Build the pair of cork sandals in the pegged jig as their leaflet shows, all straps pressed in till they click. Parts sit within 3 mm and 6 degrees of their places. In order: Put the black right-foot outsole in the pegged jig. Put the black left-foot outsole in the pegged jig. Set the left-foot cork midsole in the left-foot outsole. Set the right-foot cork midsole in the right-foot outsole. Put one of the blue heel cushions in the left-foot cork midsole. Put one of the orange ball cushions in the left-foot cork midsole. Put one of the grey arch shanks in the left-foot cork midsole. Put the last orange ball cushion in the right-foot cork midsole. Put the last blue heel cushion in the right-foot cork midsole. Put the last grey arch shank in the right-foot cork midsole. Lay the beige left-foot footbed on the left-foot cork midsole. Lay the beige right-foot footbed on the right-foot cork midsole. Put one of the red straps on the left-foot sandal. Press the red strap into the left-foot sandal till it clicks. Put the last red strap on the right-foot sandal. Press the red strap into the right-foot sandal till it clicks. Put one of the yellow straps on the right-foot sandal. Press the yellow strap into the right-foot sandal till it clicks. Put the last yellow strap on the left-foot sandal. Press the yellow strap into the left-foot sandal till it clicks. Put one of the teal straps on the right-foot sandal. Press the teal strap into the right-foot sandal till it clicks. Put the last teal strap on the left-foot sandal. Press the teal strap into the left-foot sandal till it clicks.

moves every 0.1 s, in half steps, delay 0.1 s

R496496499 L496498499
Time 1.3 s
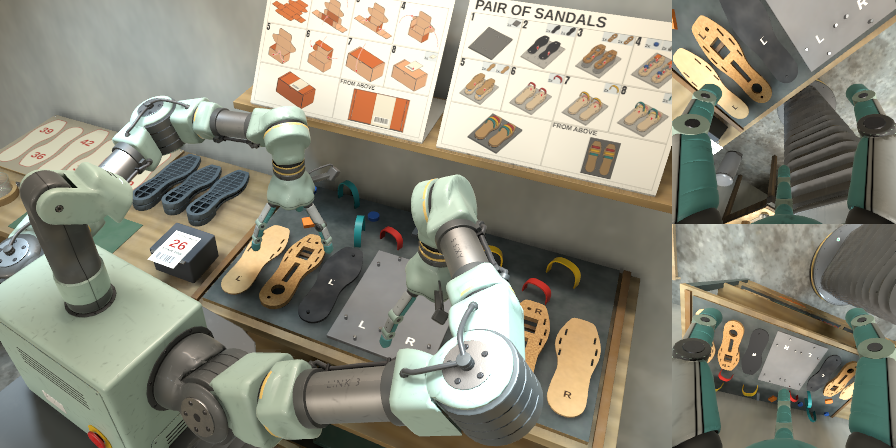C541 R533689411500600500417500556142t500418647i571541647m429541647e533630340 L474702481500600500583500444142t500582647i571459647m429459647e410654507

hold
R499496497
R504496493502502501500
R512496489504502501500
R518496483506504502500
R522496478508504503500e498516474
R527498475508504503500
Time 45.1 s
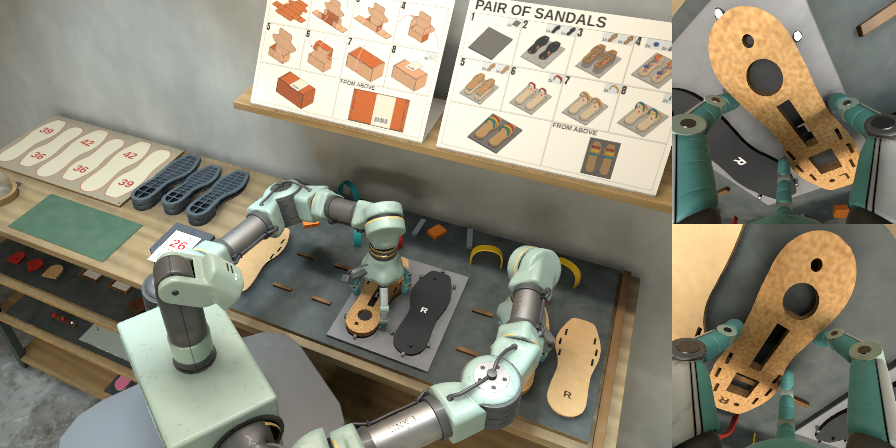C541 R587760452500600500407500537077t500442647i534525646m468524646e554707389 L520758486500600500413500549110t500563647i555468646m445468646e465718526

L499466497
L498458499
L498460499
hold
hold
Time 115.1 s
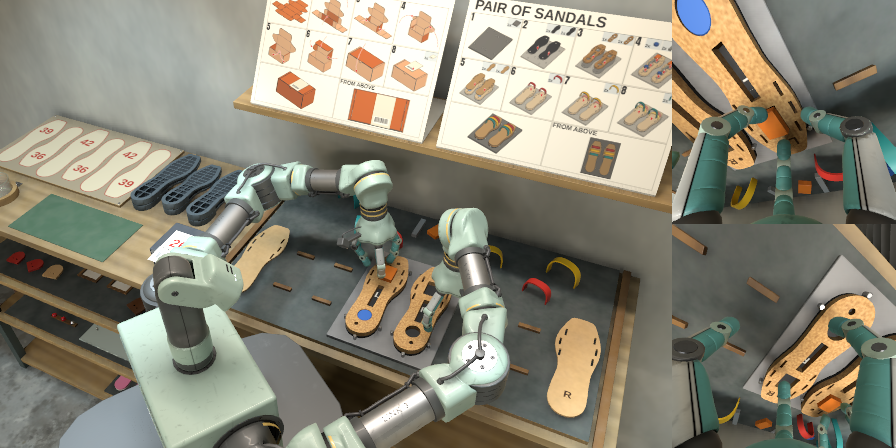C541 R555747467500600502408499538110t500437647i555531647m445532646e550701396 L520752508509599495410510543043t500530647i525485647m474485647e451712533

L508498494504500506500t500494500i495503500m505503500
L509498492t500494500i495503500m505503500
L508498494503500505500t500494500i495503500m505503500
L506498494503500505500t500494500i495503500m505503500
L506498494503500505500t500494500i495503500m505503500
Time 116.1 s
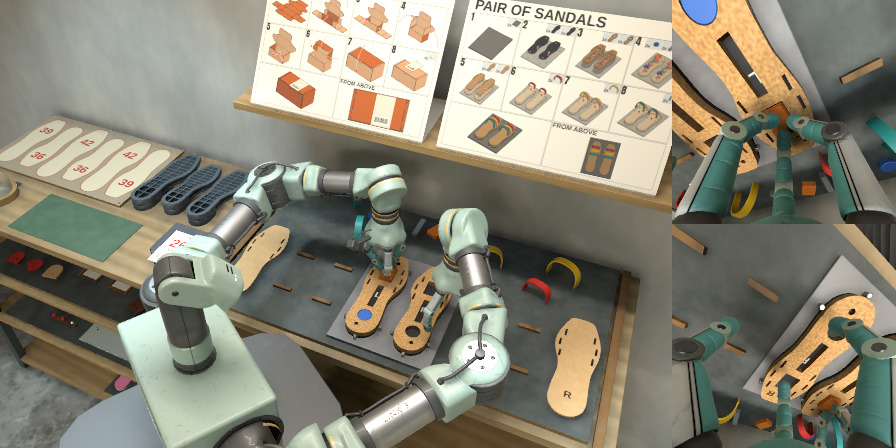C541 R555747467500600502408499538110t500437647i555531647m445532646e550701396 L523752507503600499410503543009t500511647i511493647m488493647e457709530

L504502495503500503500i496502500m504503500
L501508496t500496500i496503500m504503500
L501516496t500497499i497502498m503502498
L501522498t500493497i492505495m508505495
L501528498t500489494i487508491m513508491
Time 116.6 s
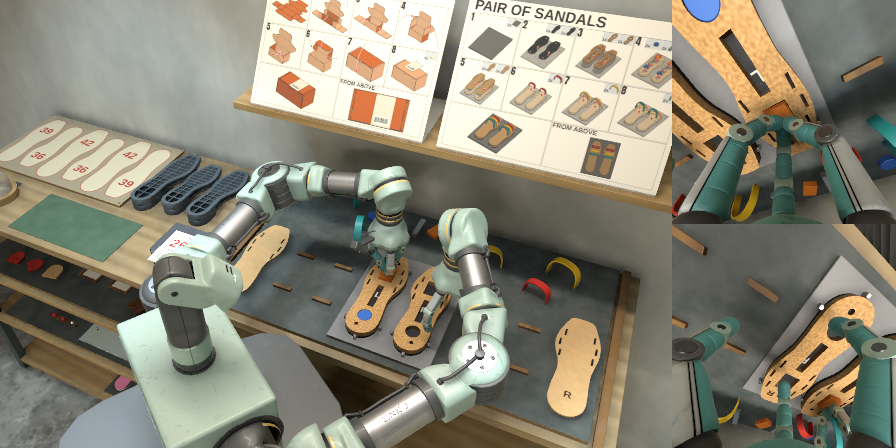C541 R555747467500600502408499538110t500437647i555531647m445532646e550701396 L524752506500600500410500543000t500506647i507495648m493496648e459708529

L501530498t500487493i485509491m515509491
L501534498
L501536498
L498536499
L498532499
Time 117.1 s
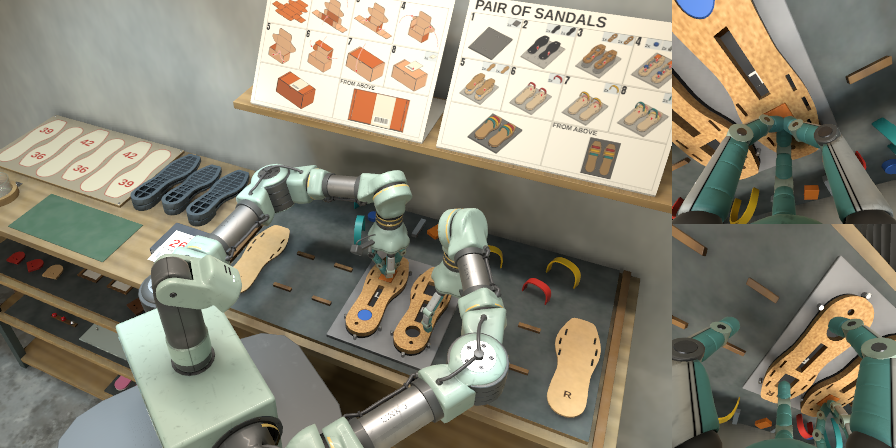C541 R555747467500600502408499538110t500437647i555531647m445532646e550701396 L524755506501600500410501543000t500506647i506496646m494496646e459710529

hold
hold
L498522499t500489494m514509491
L498510499t500494496i492506494m508506494
L498494499t500505499i502500498m498500498
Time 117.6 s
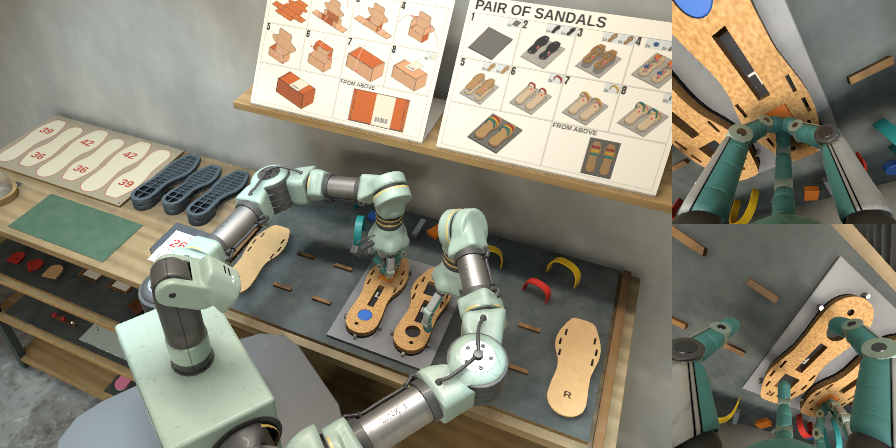C541 R555747467500600502408499538110t500437647i555531647m445532646e550701397 L524755506501600500410501543000t500505646i506496646m494496646e459711529

L498474499t500512500i509496500m491496500
L497452497t500512501i509495501m491495501
L497436495
L497438495
L499452497
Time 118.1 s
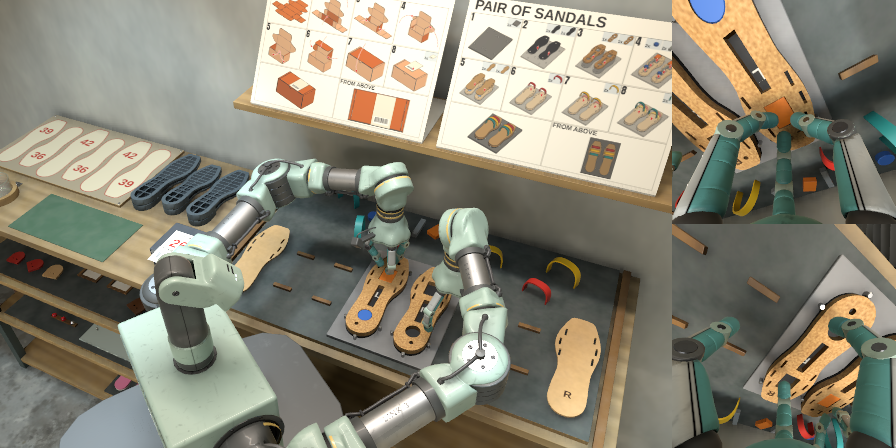C541 R555747467500600502408499538110t500437647i555531647m445532646e550701396 L524749506500600500410500543018t500518647i515492646m486492646e459706528

L499470497
hold
R499498497
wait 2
B502498495
B508491482
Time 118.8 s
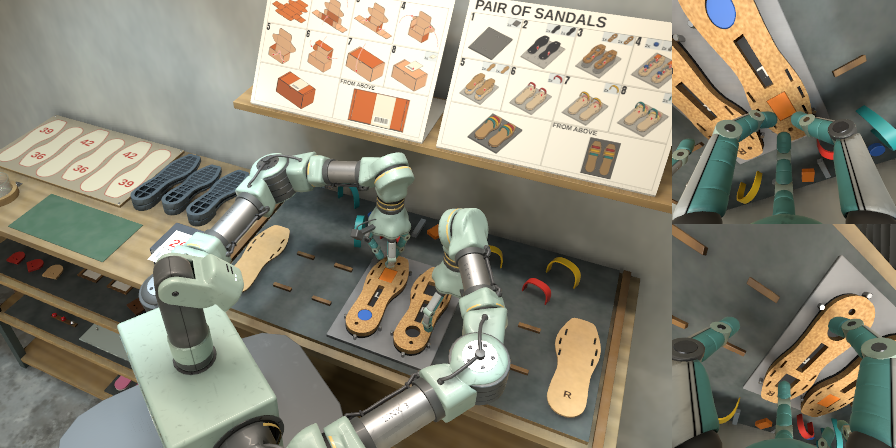C541 R555747467500600502408499538110t500437647i555531647m445532646e550701396 L524744506500600500410500543019t500518647i515491647m485491647e460702528

B517480463
B525471446
B529466437
B528466437
B524471446
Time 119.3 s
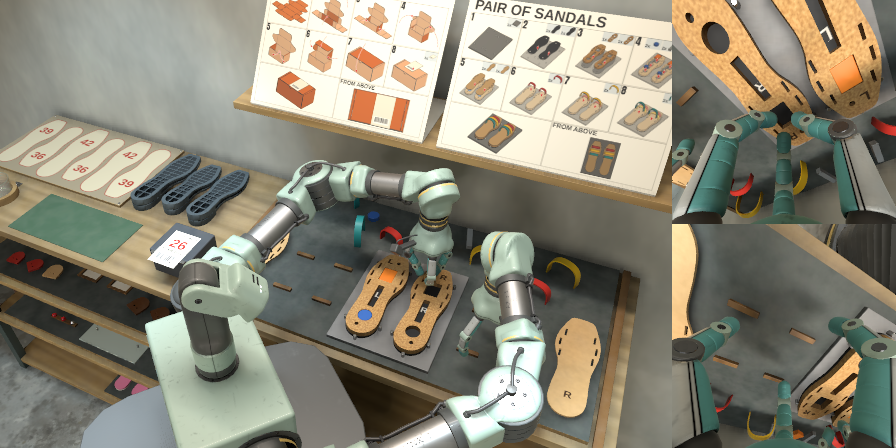C541 R576748445500600502413499550110t500437647i555531647m445532646e562701376 L551744488500600500416500555019t500518647i515491647m485491647e490702518

B517480462
B508491482
hold
hold
hold
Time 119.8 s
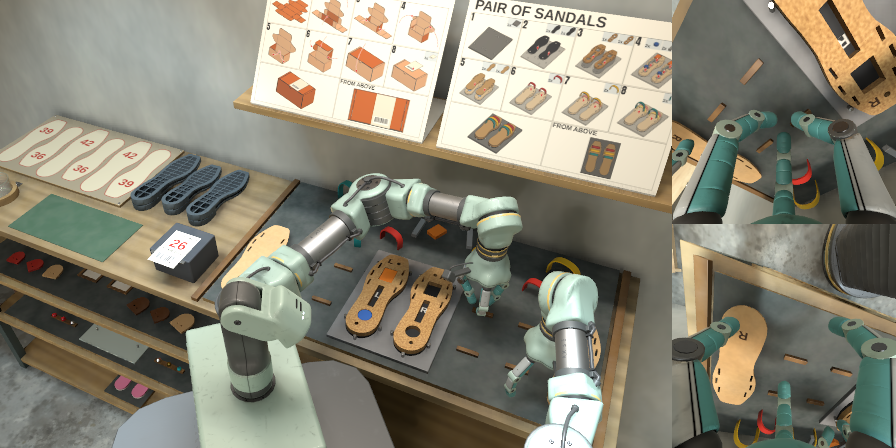C541 R591747424500600502420499559110t500437647i555531647m445532646e569701358 L571744470500600501423500564019t500518647i515491647m485491647e513702508

hold
hold
hold
hold
hold
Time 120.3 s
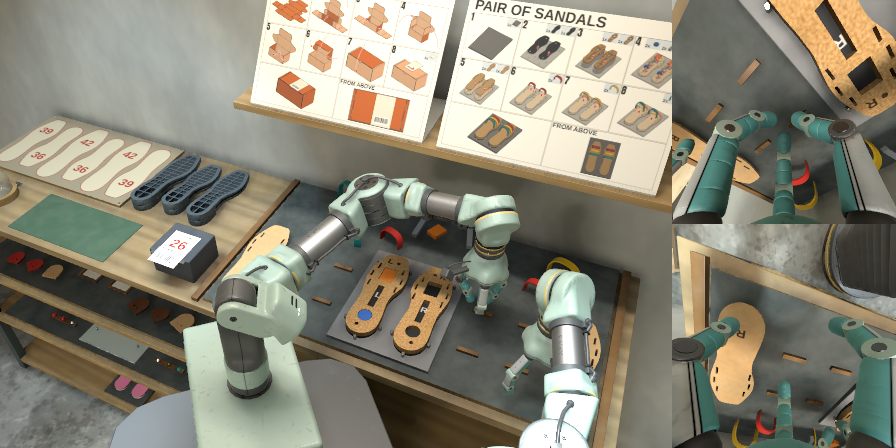C541 R591747425500600502420499559110t500437647i555531647m445532646e569701358 L571744471500600500423500564019t500518647i515491647m485491647e513702507

hold
hold
hold
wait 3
L493500515503498499500t500506500i506497500m494497500
L489504532506498496500
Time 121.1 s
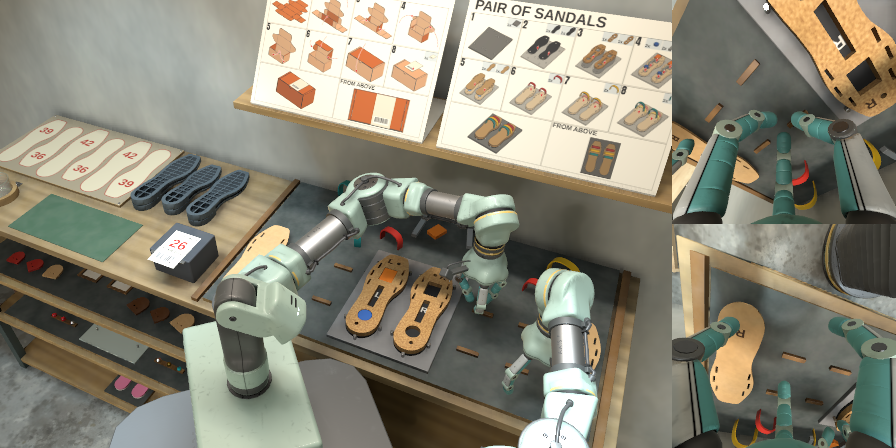C541 R591747425500600502420499559110t500437647i555531647m445532646e569701358 L570744471500600500423500564020t500518647i515491647m485491647e513702508

L485508556509496492500i505497500
L482510572511494491500
L478512592514492490500
L473512607517490487500
L468514620520490486500
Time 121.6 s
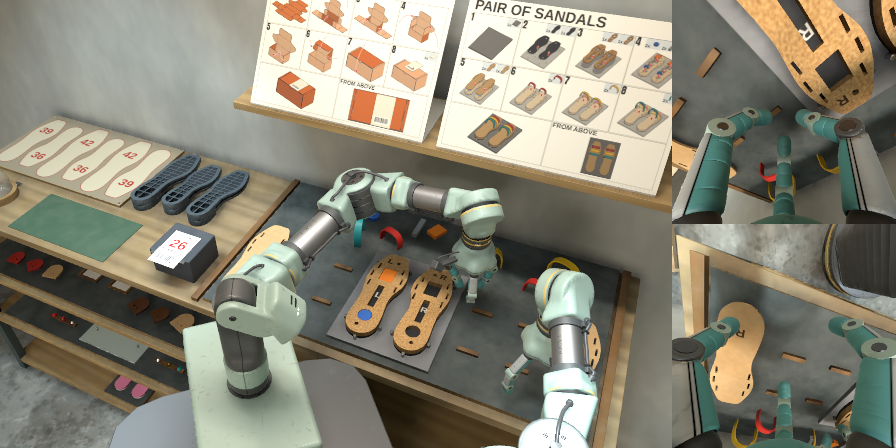C541 R591747425500600502420499559110t500437647i555531647m445532646e569701358 L567746485505600507421500561032t500524647i521488647m479488647e506703514

L467516630520488486500
L465520636518488485500
L464524638515490488500
L462528639509490492500
L462528639500492500500
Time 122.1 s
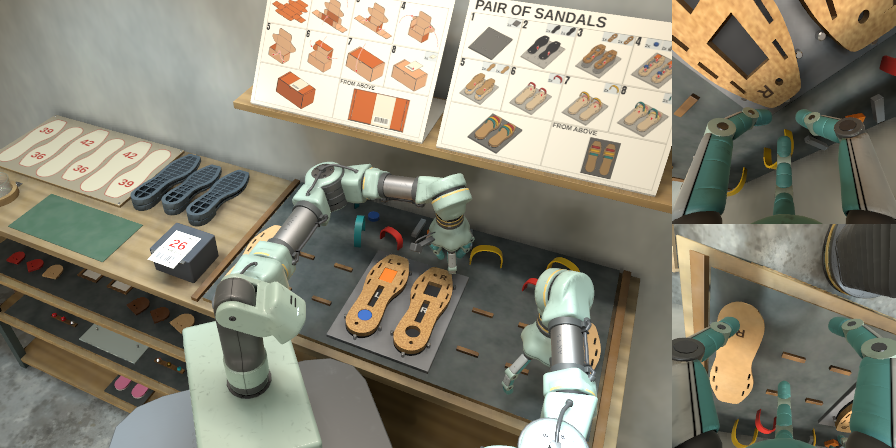C541 R591747425500600502420499559110t500437647i555531647m445532646e569701358 L561751513515597520416501555032t500524647i521488647m479488647e489706525

L460522637489492507500
L460516630481492513500
L462508618478494514500
L467504603478494514500
L472502583481496513500
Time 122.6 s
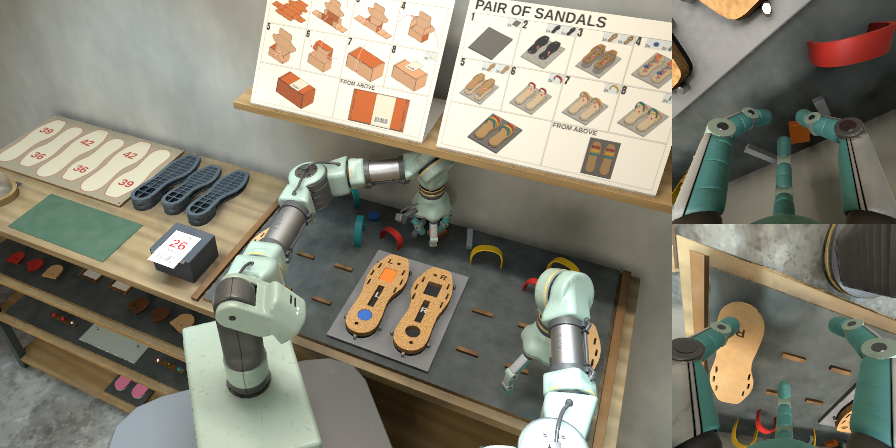C541 R591747425500600502420499559110t500437647i555531647m445532646e569701358 L553756541507599511413501550032t500524647i521488647m479488647e479709529

L477504568484496511500
L485506550489498509500
L490510535492498506500
L494508517
hold
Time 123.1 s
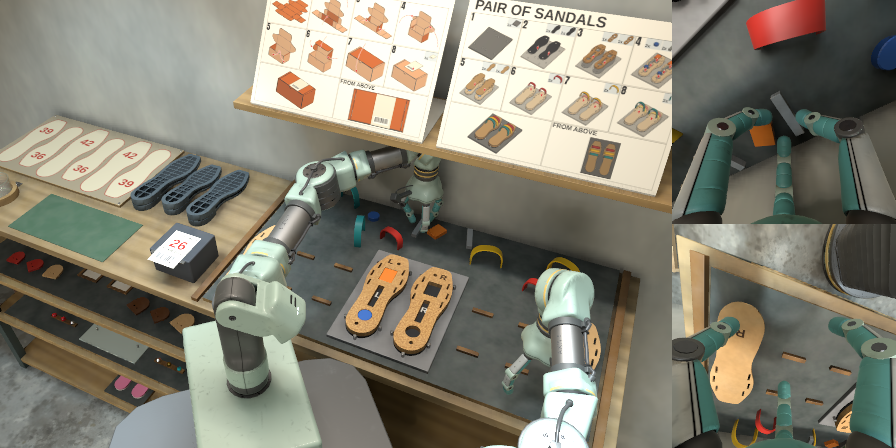C541 R591747425500600502420499559110t500437647i555531647m445532646e569701358 L550758553500600500412500548032t500524647i521488647m479488647e484708527

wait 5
L499496496
hold
hold
L499496497
hold
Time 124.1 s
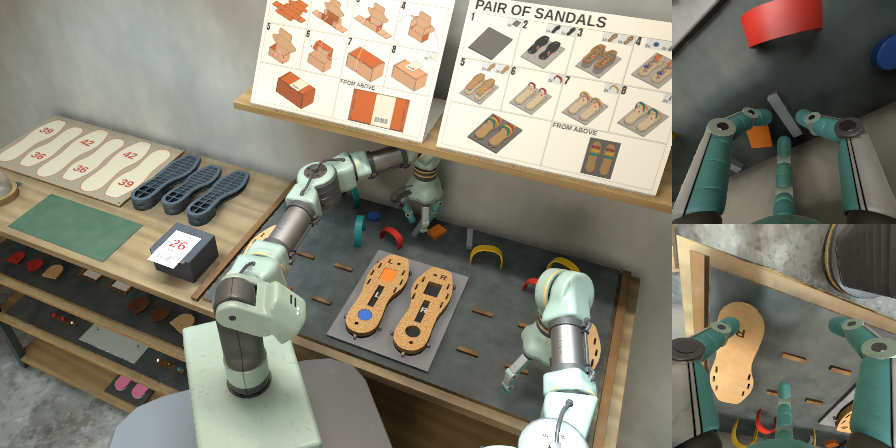C541 R591747425500600502420499559110t500437647i555531647m445532646e569701358 L549758554500600500412500548032t500524647i521488647m479488647e484708527

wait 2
L497504497
L497512495
L497516495500502500500
L497516495
hold
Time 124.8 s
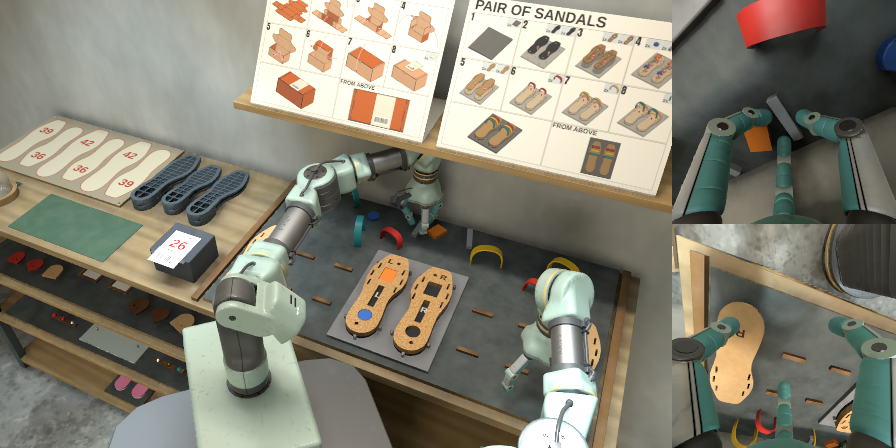C541 R591747425500600502420499559110t500437647i555531647m445532646e569701358 L549760554500600500412500548032t500524647i521488647m479488647e484709527

hold
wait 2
Lt500491500i493504500m508504500
Lt500487500i489506500m511506500
hold
Lt500497498i496502498m504502498
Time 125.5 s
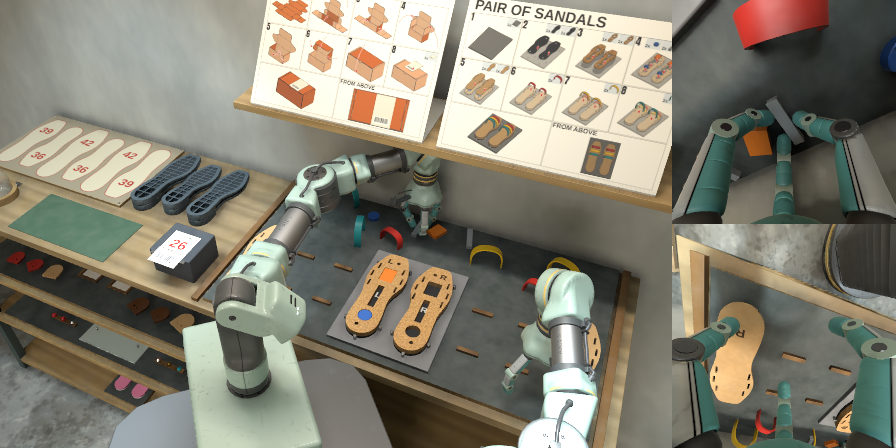C541 R591747425500600502420499559110t500437647i555531647m445532646e569701358 L549762554500600500412500548021t500518647i517490647m484490647e484710528

Lt500497496i498504496m503504496
L499498497m502504496
Li500503498m500504498
Lm499503499
hold
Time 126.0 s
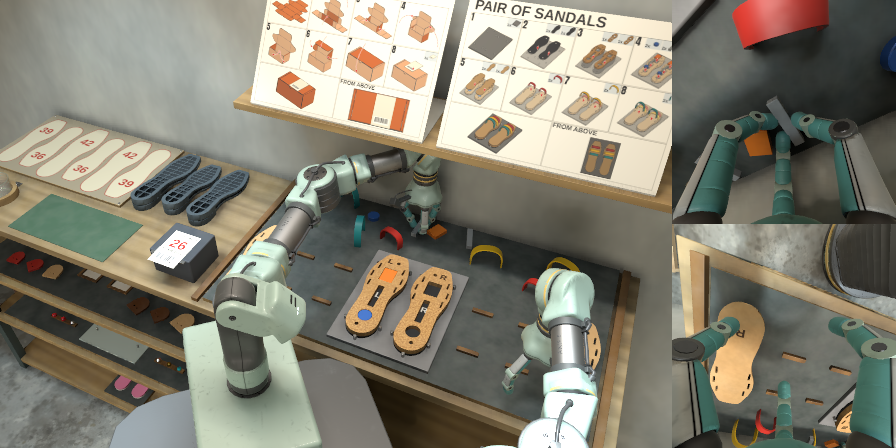C541 R591747425500600502420499559110t500437647i555531647m445532646e569701358 L549762554500600500412500548017t500518646i513492645m487491645e484710528

Li498502499m502502499
hold
hold
L496488494503500499500
L493478489505500497500
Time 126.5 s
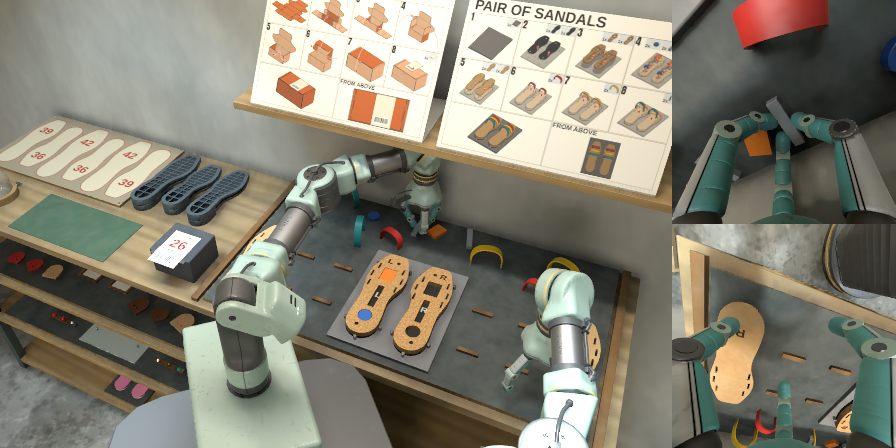C541 R591747425500600502420499559110t500437647i555531647m445532646e569701358 L549762554500600500412500548017t500518646i513491645m487491645e484710528

L491470478512500496500
L486468466518500496500
L486470449527500494500
L483472431532500492500
L480470409535502491500
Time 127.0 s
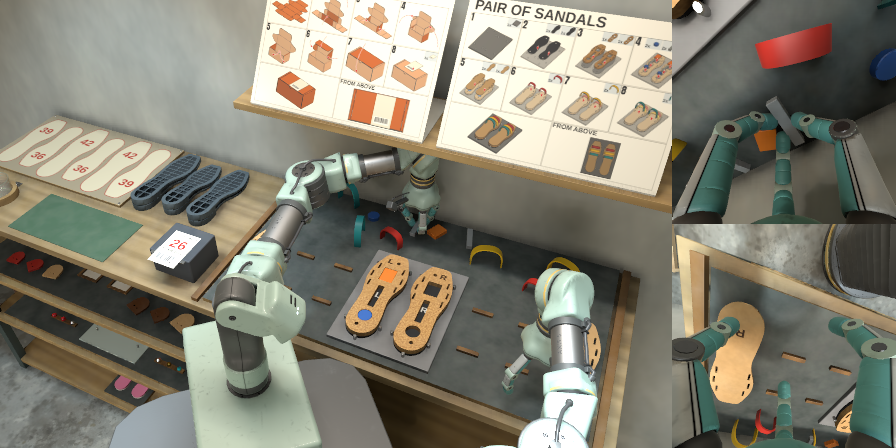C541 R591747425500600502420499559110t500437647i555531647m445532646e569701358 L547757548503599512412497548017t500518646i513491645m487491645e478709530

L473466392535502491500
L460460381
L447458375509498497500
L433464372493496502500
L427476372481496506500
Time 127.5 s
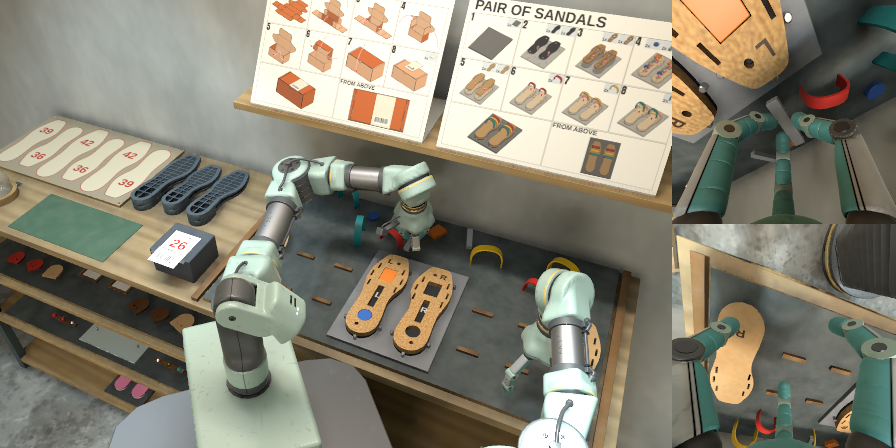C541 R591747425500600502420499559110t500437647i555531647m445532646e569701358 L540749526509595530412493547017t500518646i513491645m487491645e470707531

L424490375472496508500
L426500382470496509500
L431506392470496509500
L440510404472498508500
L449512420475498506500
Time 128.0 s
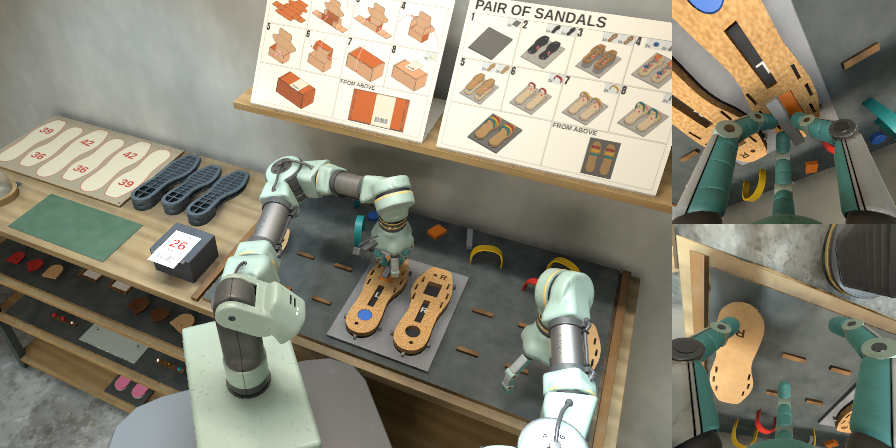C541 R591747425500600502420499559110t500437647i555531647m445532646e569701358 L525749502504599513411497545017t500518646i513491645m487491645e467707532

L459514433479498506500
L469514449484498505500
L477514463
L487508477493500502500
hold
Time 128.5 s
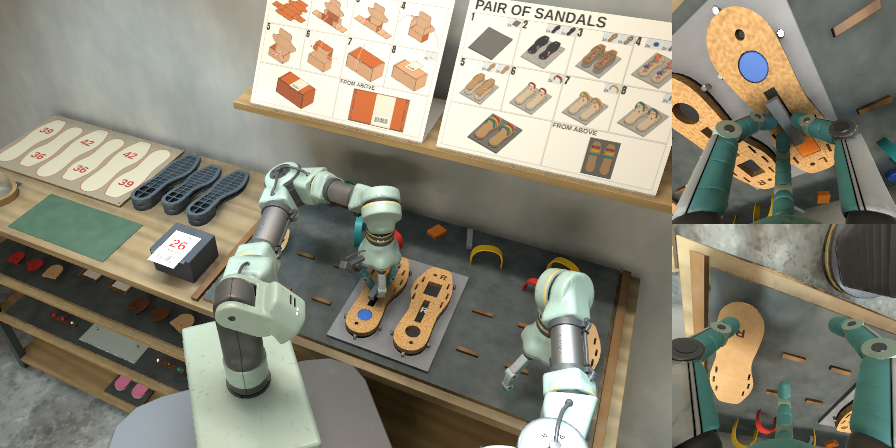C541 R591747425500600502420499559110t500437647i555531647m445532646e569701358 L518752490500600501410500544017t500518646i513491645m487491645e466712533

L497498495
hold
hold
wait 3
L499502497501500490500
L499506497502498482500
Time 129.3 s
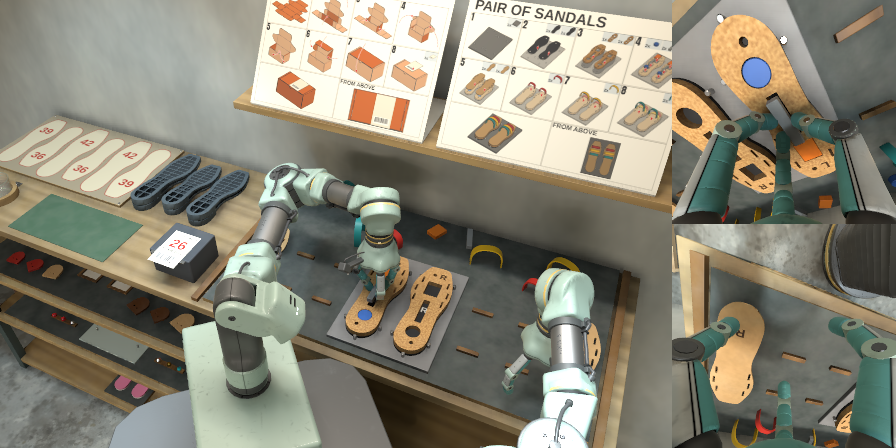C541 R591747425500600502420499559110t500437647i555531647m445532646e569701358 L518752489500600500411500545017t500518646i513491645m487491645e466712533

L499510497500498481500
L499510497
L497506495499500496500
L496502492
L498500493497502501500
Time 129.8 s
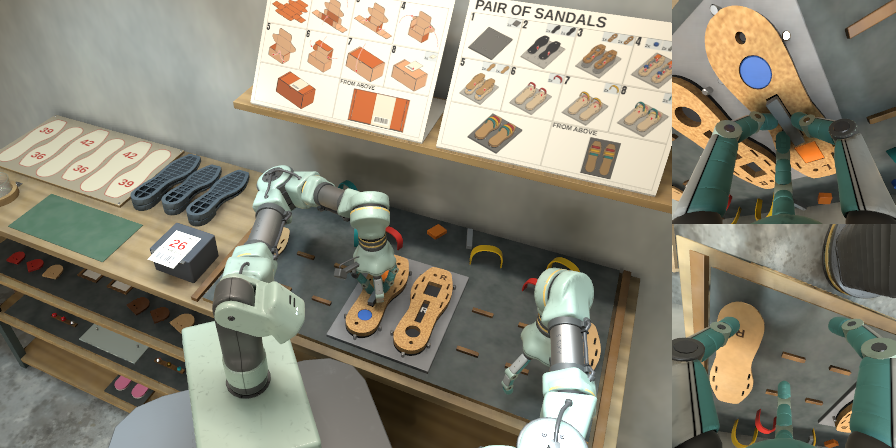C541 R591747425500600502420499559110t500437647i555531647m445532646e569701358 L518755489509600500411508544017t500518646i513491645m487491645e462715534

L499500497492502504500
L497500501
L496500501496500505500
L500502500506500515500
L506504496513500525500
